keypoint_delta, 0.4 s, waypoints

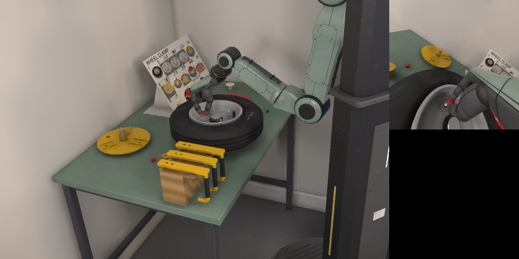R -28 768 1582, 1 100 0, -82 0 58, 2, tips 19 41 148, 21 70 150, 8 54 77, -14 51 68. Base. Camera 1647, -4 47 88, 100 8 0

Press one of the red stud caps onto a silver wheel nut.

R497506499497499502504499496t504525491i504475490m500500499r500500500 B500500500
